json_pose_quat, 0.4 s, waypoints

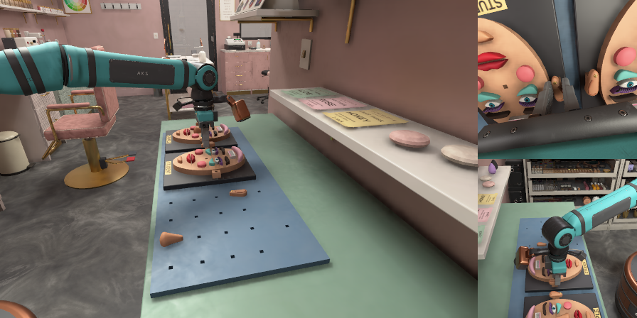R 753 499 63, 0 0 -100, -19 98 0, 18. Camera 802 -376 418, 7 90 -43, 100 -8 -1
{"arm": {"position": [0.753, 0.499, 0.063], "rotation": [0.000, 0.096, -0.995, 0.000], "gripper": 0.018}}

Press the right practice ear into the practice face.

{"arm": {"position": [0.753, 0.498, 0.049], "gripper": 0.000}}
